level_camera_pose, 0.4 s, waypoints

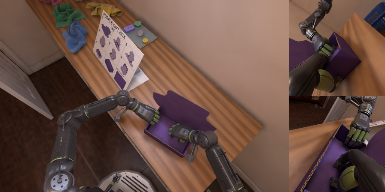R 169 887 198, 0 100 1, -81 -1 58, 26, tips 15 26 125, 21 67 125, 4 68 125, -13 68 121, -27 70 109. L 42 877 294, 39 92 7, -75 27 60, 3, tips 17 -42 122, 21 -60 124, 4 -60 125, -13 -61 122, -27 -64 110. Base. Camera 1666, 0 89 45, 100 0 0
R542722300500600501419499558026t500500500i500500500m500500500r500500500l500500500 L511719323539592507425527560003t500500500i500500500m500500500r500500500l500500500 B500500500

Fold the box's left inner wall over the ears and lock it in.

R542726299499600501418499558027t501499500i501500500 L512720325550581529427522564000t498492497i499503499m500503499r501506498l502504499
